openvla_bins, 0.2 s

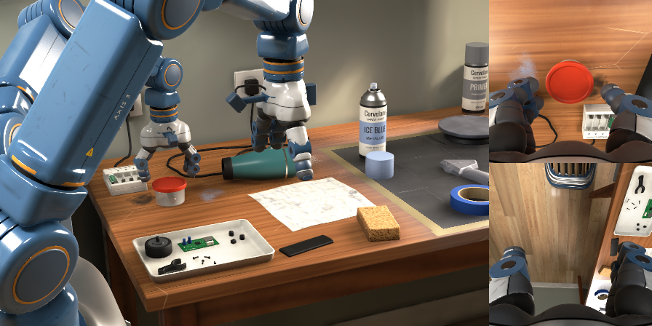R 61 -16 1229, 3 94 35, -34 -32 88, 115, tips 0 -72 116, 15 70 117, -15 70 117. L -169 14 1794, 3 94 35, -93 15 -33, 79, tips 0 52 116, 16 -50 118, -15 -50 118. Camera 712, -3 -94 -35

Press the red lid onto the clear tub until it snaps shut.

128 128 128 128 128 128 255 128 128 128 128 128 128 128 128 128 128 128 128 128 128 128 181 128 128 128 128 128 128 128 128 128
